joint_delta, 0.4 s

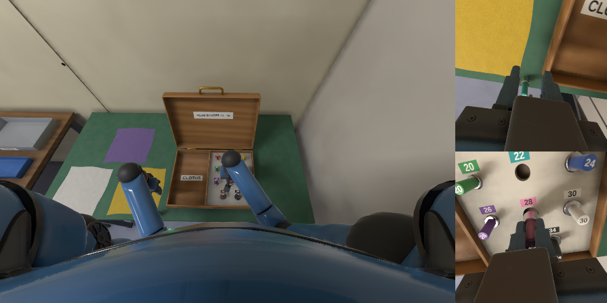R joints -34 2 102 0 -104 34, 385 -16 84, 0 -1 -100, -1 -100 1, 16. L joints 27 -13 123 0 -110 -28, 315 336 118, 0 0 -100, -1 -100 0, 35. Torso joints 815. Base. Head 0 60. Camera 97 0 874, 50 0 -87, 0 -100 0

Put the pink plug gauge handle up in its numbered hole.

R500500497500503500485 B500500500
